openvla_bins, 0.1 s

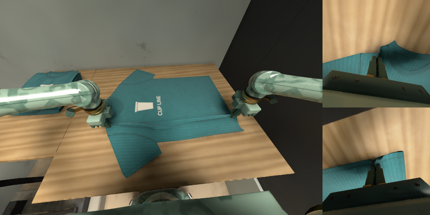R 362 38 543, -1 61 80, 7 79 -60, 3. L -251 80 512, -1 61 79, -9 -79 61, 4. Base. Head -5 52. Camera 483, 0 -62 -79

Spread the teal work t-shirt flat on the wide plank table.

128 121 123 128 128 128 7 128 120 123 128 129 128 6 128 128 128 128 128
